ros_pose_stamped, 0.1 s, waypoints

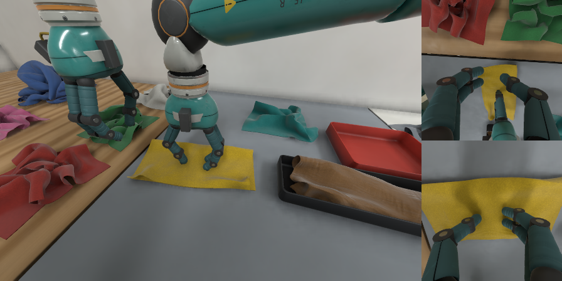R 425 33 18, -1 0 -100, -13 -99 0, 35, tips 0 -27 145, 12 25 146, -12 26 146. L 431 168 100, 0 0 -100, 96 -28 0, 28, tips 0 23 145, 12 -22 146, -12 -22 146. Base. Head 0 38. Camera 194 0 249, 79 0 -62, 0 -100 0
right_pose: {position: {x: 0.4245, y: 0.0332, z: 0.0178}, orientation: {x: -0.998, y: 0.063, z: 0.004, w: 0.001}}
right_gripper: {position: 0.0352}
right_thumb: {thumb_x: 0.0000, thumb_y: -0.0268, thumb_z: 0.1451}
right_index: {index_x: 0.0115, index_y: 0.0254, index_z: 0.1462}
right_middle: {middle_x: -0.0115, middle_y: 0.0256, middle_z: 0.1465}
left_pose: {position: {x: 0.4306, y: 0.1679, z: 0.0996}, orientation: {x: -0.801, y: -0.599, z: 0.002, w: 0.001}}
left_gripper: {position: 0.0277}
left_thumb: {thumb_x: 0.0000, thumb_y: 0.0230, thumb_z: 0.1452}
left_index: {index_x: 0.0115, index_y: -0.0217, index_z: 0.1464}
left_middle: {middle_x: -0.0115, middle_y: -0.0218, middle_z: 0.1465}
base: {forward: 0.0000, left: 0.0000, turn_left: 0.000}
head: {pan: 0.001, tilt: 0.663}

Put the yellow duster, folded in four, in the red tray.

right_pose: {position: {x: 0.4245, y: 0.0332, z: 0.0168}, orientation: {x: -0.998, y: 0.064, z: 0.005, w: 0.001}}
right_gripper: {position: 0.0290}
right_thumb: {thumb_x: 0.0000, thumb_y: -0.0234, thumb_z: 0.1451}
right_index: {index_x: 0.0115, index_y: 0.0218, index_z: 0.1461}
right_middle: {middle_x: -0.0115, middle_y: 0.0216, middle_z: 0.1464}
left_pose: {position: {x: 0.4305, y: 0.1679, z: 0.0997}, orientation: {x: -0.801, y: -0.599, z: 0.002, w: 0.001}}
left_gripper: {position: 0.0291}
left_thumb: {thumb_x: 0.0000, thumb_y: 0.0231, thumb_z: 0.1454}
left_index: {index_x: 0.0115, index_y: -0.0222, index_z: 0.1467}
left_middle: {middle_x: -0.0115, middle_y: -0.0220, middle_z: 0.1469}
base: {forward: -0.0002, left: 0.0003, turn_left: 0.000}
head: {pan: -0.007, tilt: 0.663}
